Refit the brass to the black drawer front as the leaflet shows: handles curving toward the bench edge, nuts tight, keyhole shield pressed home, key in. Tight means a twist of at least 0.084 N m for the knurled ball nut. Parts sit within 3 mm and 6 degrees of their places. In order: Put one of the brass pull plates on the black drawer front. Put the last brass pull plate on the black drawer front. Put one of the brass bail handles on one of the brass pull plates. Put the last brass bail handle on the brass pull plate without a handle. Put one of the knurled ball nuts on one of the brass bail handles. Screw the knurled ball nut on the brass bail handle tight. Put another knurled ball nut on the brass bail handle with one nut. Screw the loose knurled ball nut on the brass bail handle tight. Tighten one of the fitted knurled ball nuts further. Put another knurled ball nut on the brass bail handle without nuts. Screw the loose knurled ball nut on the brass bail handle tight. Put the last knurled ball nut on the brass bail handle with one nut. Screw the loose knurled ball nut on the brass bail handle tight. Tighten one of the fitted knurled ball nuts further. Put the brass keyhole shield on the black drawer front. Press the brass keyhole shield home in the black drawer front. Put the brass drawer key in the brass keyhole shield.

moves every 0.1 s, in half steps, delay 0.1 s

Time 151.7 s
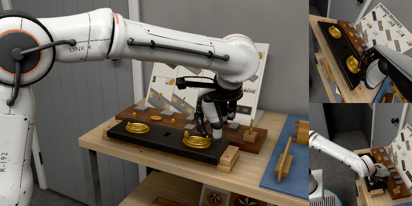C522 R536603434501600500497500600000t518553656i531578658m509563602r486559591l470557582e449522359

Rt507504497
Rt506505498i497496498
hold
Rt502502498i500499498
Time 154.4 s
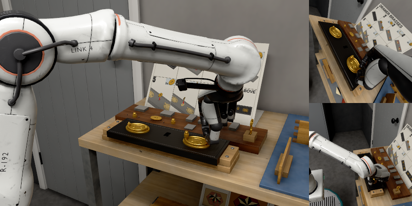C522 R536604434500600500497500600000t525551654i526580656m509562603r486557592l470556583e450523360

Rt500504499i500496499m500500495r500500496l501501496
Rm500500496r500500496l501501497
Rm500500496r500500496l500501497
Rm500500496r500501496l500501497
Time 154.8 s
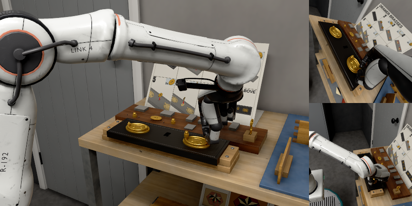C522 R536604434500600500497500600000t524551655i526579657m509562597r486557587l470557578e450523360

Rm500500496r499501496l500501497
hold
Rm500501497r499502498l500501498
hold
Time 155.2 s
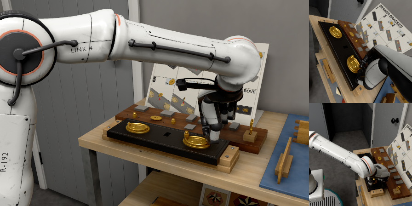C522 R536604434500600500497500600000t524551655i526579657m510563593r486558583l469559575e450523360

hold
Ri501496498r500501499
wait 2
Ri500497499m500500501r500500501l500500501
Rt500497500i500503500m500500503r500499503l500499502
Rt499495500i500505500m500500504r500499504l500499503
Rt496496500i504504500m500500504l501499503
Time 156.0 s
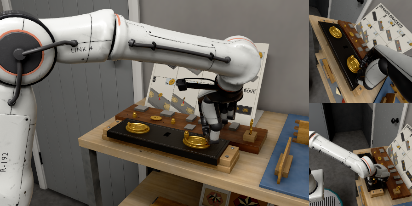C522 R536604433500600500497500600000t524550654i526581657m510563593r486559584l469558576e450523360

Rt491500500i508500500m500500503r500500503
Rt488505500i511495500m500500503l501500502
Rt490507500i508494500r500500502
Rt496507500i503494500m500500502r500500502l500500502
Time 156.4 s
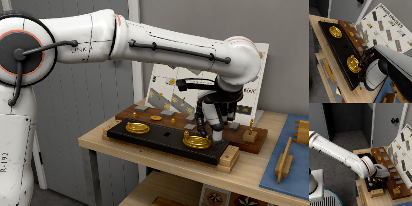C522 R536604433500600500496500600000t513551655i537580657m510563598r486559587l469558579e450523360

Rt502506499i498494499
Rt506506499i496493498m500500502r500500502
Rt506504499l501500501
Ri497497498
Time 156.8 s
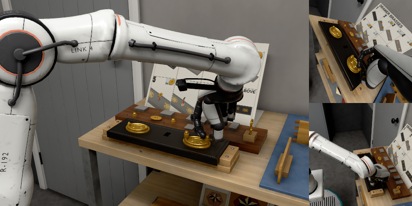C522 R536604434500600500497500600000t512557655i537575657m509563600r486559590l469558581e450523360

Rt506502499i496497498
Rt507501499i496498498
Rt508501498i495497497
Rt509502498i495497497m500500501
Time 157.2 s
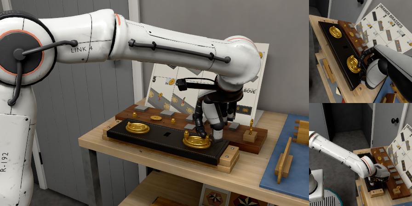C522 R536604434500600500497500600000t515554655i534577658m509563600r486559590l470557581e450523360

Rt508503497i495497497
Rt508504498i496496498
Rr500499501l500500501
Rt504500499i499500499
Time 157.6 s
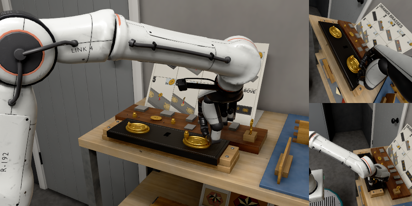C522 R536604434500600500497500600000t523552655i527579658m509563601r486559590l470557581e450523360

Rt502497499i499503499
Rt501495500i499505500
Rt498496500i501504500
Rt493499500i506501500
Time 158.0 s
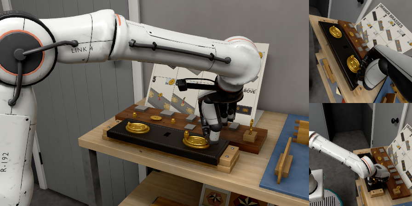C522 R536604433500600500497500600004t525548655i526583657m510563601r486558591l469557582e450523360

Rt488504500i511496500
Rt488507500i511494500
Rt493507500i506494500
Rt499506499i500494499
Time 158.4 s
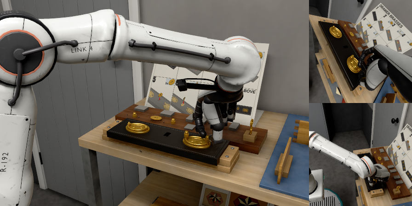C522 R536604434500600500496500600000t512553655i538579657m510563601r486558591l469557582e450523360

Rt504506499i496494498
Rt505506499i495494498
Rt505503500i497497499
Rt506502499i497497498
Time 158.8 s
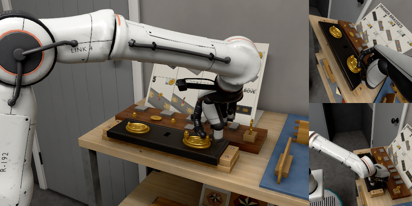C522 R536604434500600500497500600000t512557655i536575657m510563601r486558591l469557582e450523360

Rt507502499i497497498
Rt507502498i495497497
Rt508502498i495497497
Rt509502497i495497497
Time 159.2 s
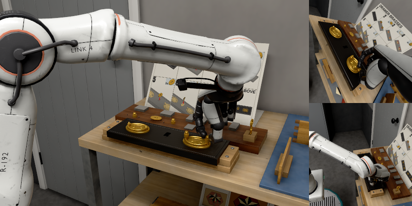C522 R536604434500600500497500600000t516554655i532578658m510563601r486558591l469557582e450523360

Rt508503497i495496497
Rt507504498
Rt506505498i499496498
Rt502499500i499502500
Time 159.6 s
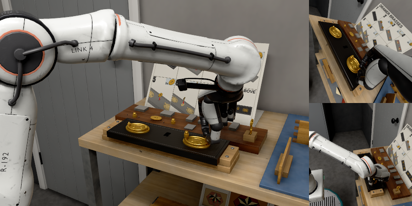C522 R536604434500600500497500600000t524552655i526579657m510563601r486558591l469557582e450523360

Rt501495500i499505500
Ri500505500
Rt495497500i504502500
Rt490502500i510498500
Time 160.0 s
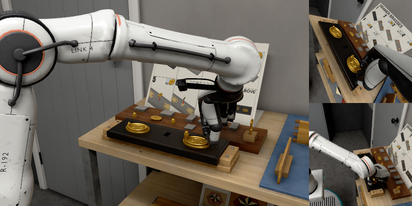C522 R536604433500600500497500600005t525547655i526584657m510563601r486558591l469557582e450523360

Rt487506500i512494500
Rt491507500i508494500
Rt497507499i502494499
Rt502506499i497494499
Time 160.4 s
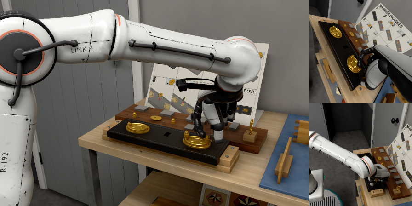C522 R536604434500600500496500600000t511554655i539578657m510563601r486558591l469557582e450523360

Rt505506498i495494498
Rt505503500
Rt505503499
Rt506502499i497497498
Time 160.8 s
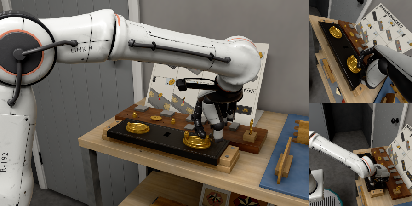C522 R536604434500600500497500600000t513556655i536575658m510563601r486558591l469557582e450523360

Rt507502498i496497497
Rt508502498i495498497
Rt509502497i495497497
Rt508503497i495497497
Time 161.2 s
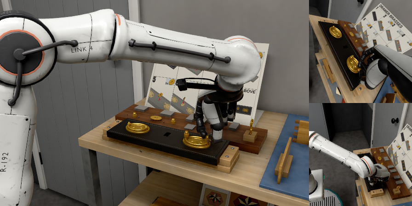C522 R536604434500600500497500600000t517553655i532578658m510563601r486558591l469557582e450523360

Rt508504498i496496498
hold
Rt503500500i499500500
Rt502496500i499503500
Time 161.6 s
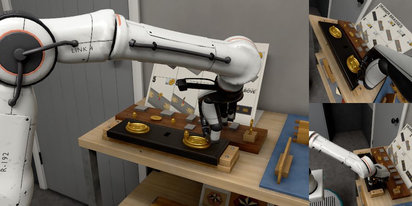C522 R536604434500600500497500600000t524552655i526579657m510563601r486558591l469557582e450523360

Rt501495499i499505499
Rt497496499i502504499
Rt491500500i507500500
Rt487504500i511496500
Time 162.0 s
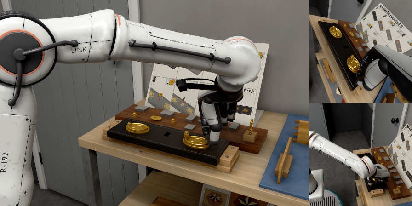C522 R536604434500600500497500600005t523547654i527584657m510563601r486558591l469557582e450523360

Rt488507500i510494500
Rt495507500i505494500
Rt501506499i500494499
Rt505506499i496493499
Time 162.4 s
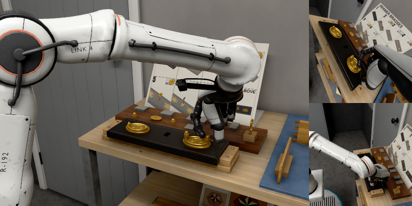C522 R536604434500600500496500600000t511555655i538577657m510563601r486558591l469557582e450523360

Rt505506499i495494498
Rt505503500i497497499
Rt506502499i497497498
Rt507502499i496498498
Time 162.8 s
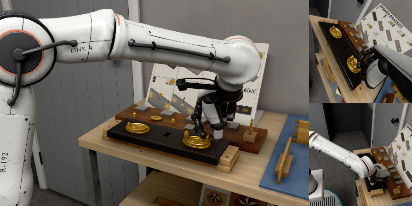C522 R536604434500600500497500600000t513556655i536575658m510563601r486558591l469557582e450523359

Rt508502498i495498497
Rt508502498i495497497
Rt508503497i495497497
Rt508504497i496496497
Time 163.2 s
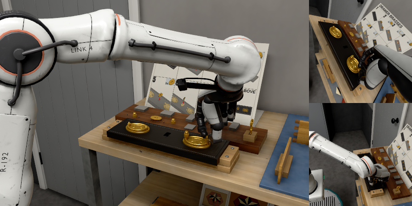C522 R536604434500600500497500600000t519553656i530579658m510563601r486558591l469557582e450523360

Rt507505497
hold
Rt502498500i499502500
Rt502495500i499505500
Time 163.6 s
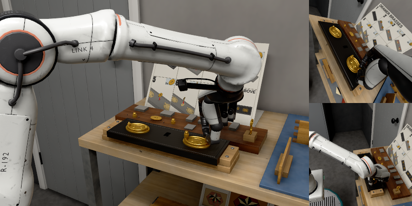C522 R536604434500600500497500600000t524552655i526579657m510563601r486558591l469557582e450523360

Rt500495500i500505500
Rt494498500i505502500
Rt488503500i510497500
Rt487506500i512494500
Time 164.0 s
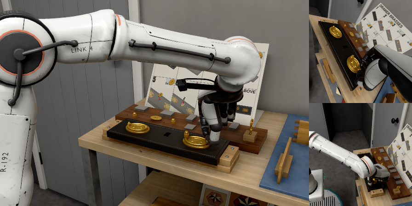C522 R536604434500600500497500600004t521548655i530584657m510563601r486558591l469557582e450523360

Rt492507500i507494500
Rt498506499i501494499
Rt503506499i496494499
Rt505506499i495494498
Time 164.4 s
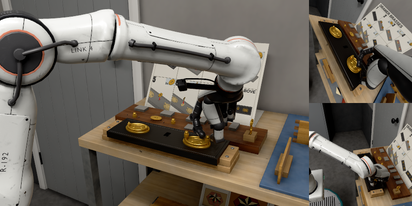C522 R536604434500600500496500600000t511556655i538576657m510563601r486558591l469557582e450523360

Rt505503500
Rt506502499i497497498
Ri497497498
Rt507502498i496497497
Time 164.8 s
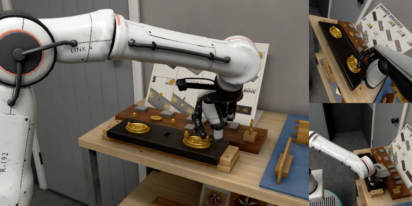C522 R536604434500600500497500600000t513556655i535576658m510563601r486558591l469557582e450523360

Rt508502498i496497497
Rt508502498i495497497
Rt508503497i495497497
Rt507504497
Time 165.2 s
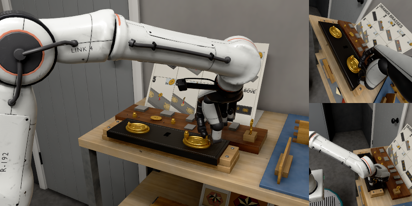C522 R536604434500600500497500600000t519552656i530579658m510563601r486558591l469557582e450523360

Rt506505497i498496497
Rt502499500i498501500
Rt502496500i499504500
Rt500495500i500505500
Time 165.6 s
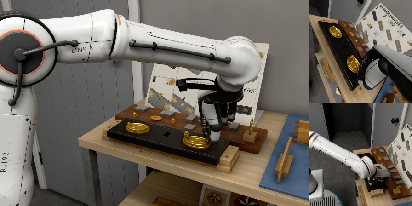C522 R536604434500600500496500600000t524551655i526580657m510563601r486558591l469557582e450523360

Rt496497500i503503500
Rt491501500i509499500
Rt488505500i511495500
Rt490507500i509494500
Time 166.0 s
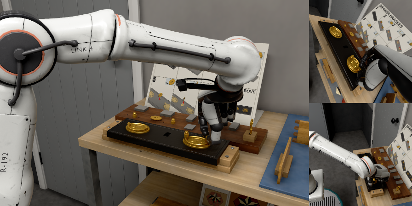C522 R536604434500600500497500600003t517549655i533583657m510563601r486558591l469557582e450523360

Rt496506499i503494499
Rt502506499i498494499
Rt505506499i495493498
Rt506504500
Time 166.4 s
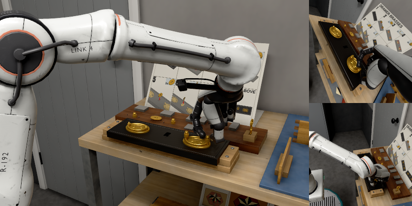C522 R536604434500600500497500600000t512557654i537575657m510563601r486558591l469557582e450523360

hold
Rt505503499i497496498
Ri497497498
hold
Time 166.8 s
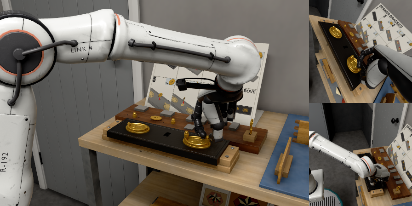C522 R536604434500600500496500600000t513556655i535576658m510563601r486558591l469557582e450523360

Rt506503498
hold
Ri498496497
Rt505503498
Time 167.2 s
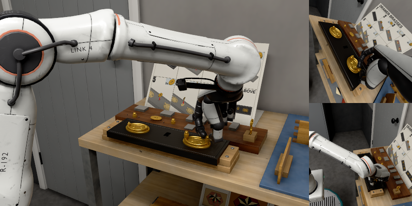C522 R536604434500600500496500600000t514555655i535576658m510563601r486558591l469557582e450523360

Rt501500499i499500499
Rt499498499i501501499
Rt498497500i503503500
Ri503502500
